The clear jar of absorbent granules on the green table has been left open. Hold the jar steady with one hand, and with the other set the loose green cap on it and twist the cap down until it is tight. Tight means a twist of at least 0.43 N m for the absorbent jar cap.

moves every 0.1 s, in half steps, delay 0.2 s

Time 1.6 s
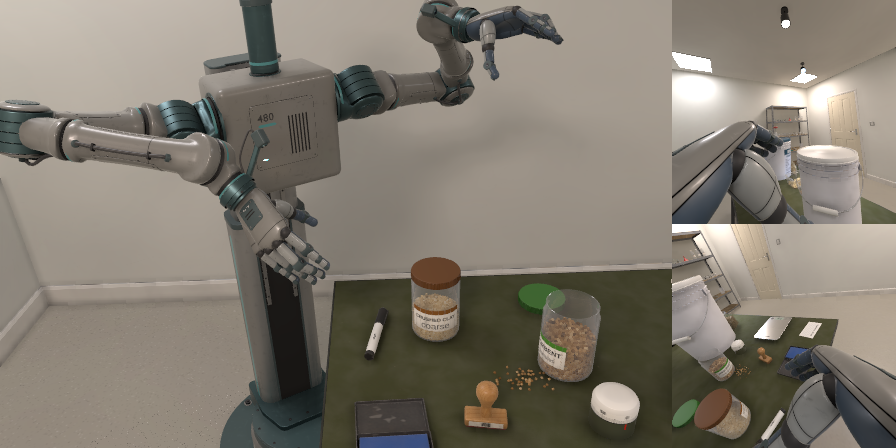C528 R481620462571564529517523404093t515490622i521603619m504605623r487605619l472601598e359573494 L575562518524555420421559517093t515510622i521397619m504395623r487394619l472398598e563605627

hold
R503504497499502498500 L501506496501500502500
R507510496499504496500 L502514489503500503500
R515522489495508491500 L506530475504500507500
R526536483493512485500 L511546458506500511500
R533548478492514482500 L514560447509500514500
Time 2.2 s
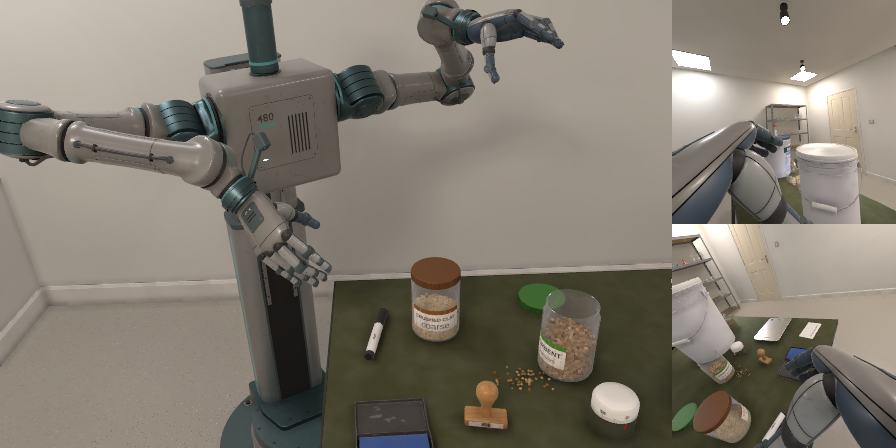C528 R483622460574562525515521403093t515490622i521603619m504605623r487605619l472601598e360573493 L575565515522557421419556518093t515510622i521397619m504395623r487394619l472398598e564603626

R538554475489516480500 L514568441510500516500
R540556474489518479500 L514572436510498516500
R542558473487520475500 L516576434512498517500
R545560472487522473500 L516578434512500517500
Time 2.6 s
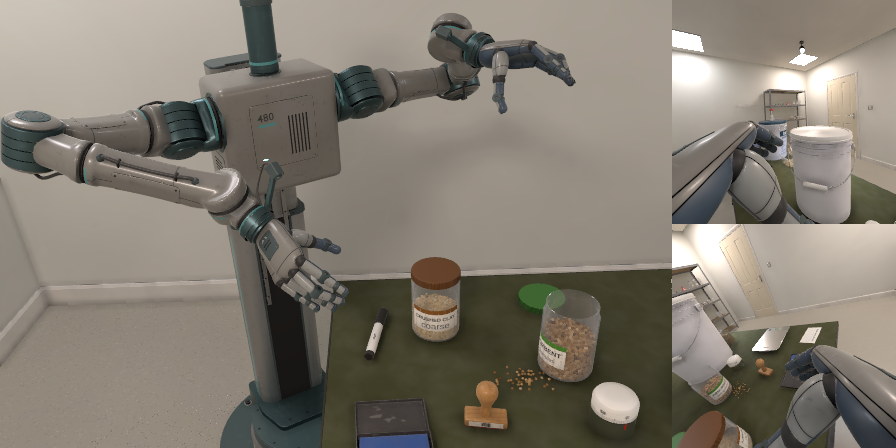C528 R491633455584553512506512401093t515490622i521603619m504605623r487605619l472602598e368579484 L578580503516565425413545521093t515510622i521397619m504395623r487394619l472398598e567598621

R545560472489522472500 L517578433510500518500
R544556473489522474500 L518578433510500518500
R538550475489520479500 L516578434510500518500
R532540481490514482500 L515578432510500518500
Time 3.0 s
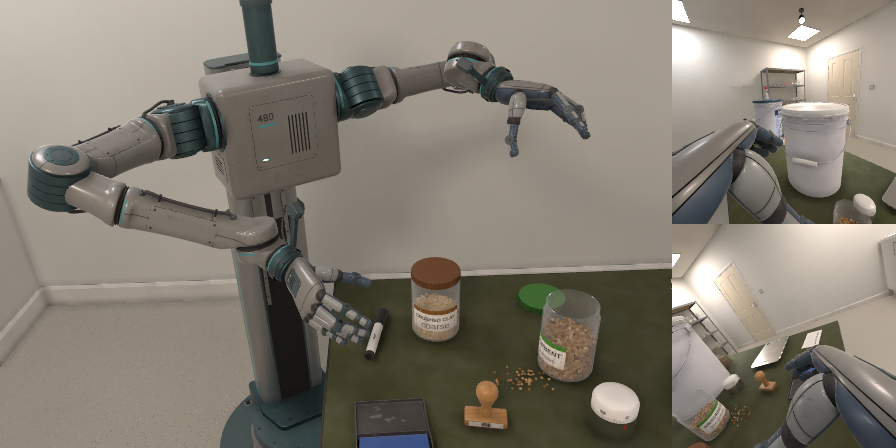C528 R501645448593536494492504400093t515490622i521603619m504605623r487605619l472602598e381593475 L582597488506573431408531524093t515510622i521397619m504395623r487394619l472398598e572590611

R521528487494510487500 L517580431513500519500
R510516492497506492500 L517578431513500519500
R503506497 L516576434510500518500
R499500498500502500500 L515572438510498516500
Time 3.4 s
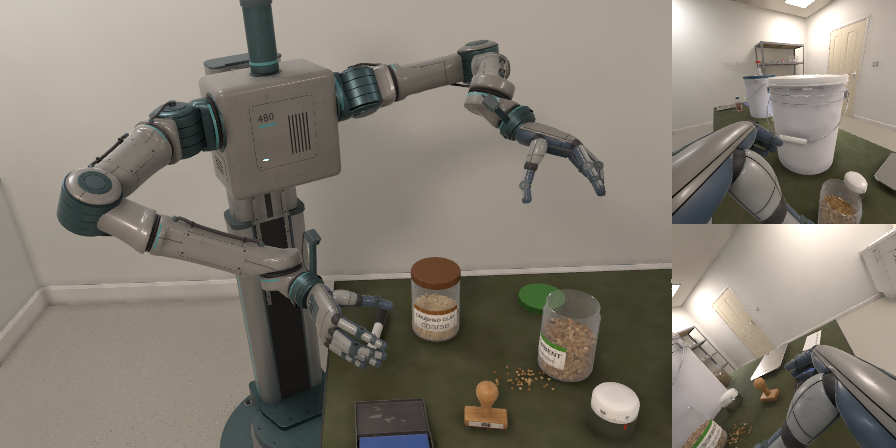C528 R506651445596526486485500401093t515490622i521603619m504605623r487605619l472602598e390600472 L585615473495579438405515527093t515510622i521397619m504395623r487394619l472398598e574584596

R500498500 L512566443510498516500
L510552454506500513500e499506446
L509534470503500508500
L504518482501500504500
